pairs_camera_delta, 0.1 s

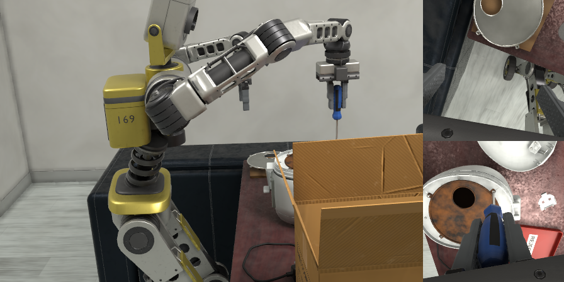R 354 -104 1722, 6 94 33, 100 -8 5, 24. L 112 -134 2094, 7 94 33, 6 33 -94, 110. Base. Camera 817, -7 -94 -33

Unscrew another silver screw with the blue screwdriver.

R: position x=-7 y=+7 z=+0 rotation rx=+0.3 ry=-4.9 rz=-4.3 grip=-24 | L: position x=+1 y=+0 z=+0
